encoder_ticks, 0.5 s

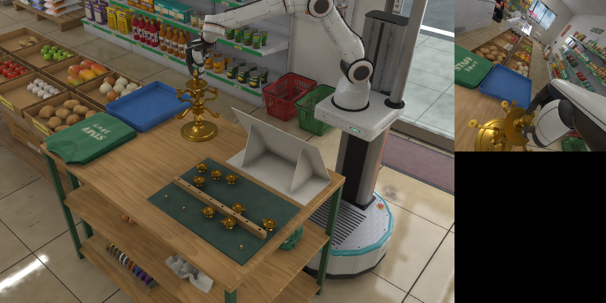R joints 40 29 77 -57 72 58, 520 -530 1131, 1 0 -100, -23 -97 0, 12, tips 16 43 177, 26 88 178, 9 63 99, -14 58 88, -31 57 79. Torso joints 585. Base. Camera 1700 793 2041, -57 -55 -61, -69 73 -1
2505,2375,2924,1394,2864,2711,12,16,43,177,26,88,178,9,63,99,-14,58,88,-31,57,79,585,0,0,2048

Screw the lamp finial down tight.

2505,2375,2921,1395,2866,2709,19,17,38,177,26,93,178,9,63,98,-14,59,88,-30,58,79,585,0,0,2048
